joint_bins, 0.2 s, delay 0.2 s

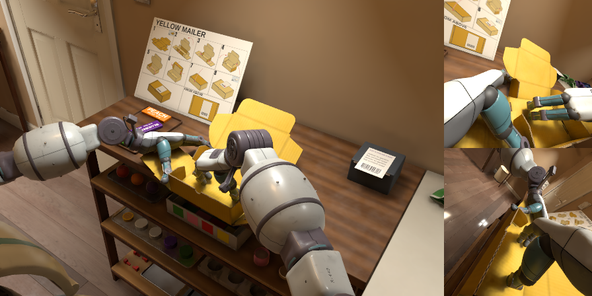R joints 83 36 -64 98 73 -57 -39, 747 -5 864, 29 1 -96, 6 100 3, 86, tips 21 5 153, 30 111 155, 6 111 154. L joints 55 41 -35 97 79 -41 42, 763 100 867, -8 -86 -50, -99 3 10, 119, tips 21 43 131, 29 -160 130, 6 -160 131. Torso joints 446. Base. Camera 56 -507 1624, 66 47 -59, 59 -81 1

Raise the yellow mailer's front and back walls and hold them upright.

128 128 128 128 128 128 128 188 128 128 128 127 128 129 128 128 128 126 130 129 132 127 128 130 255 128 122 133 128 129 129 128 134 133 128 128 128 128
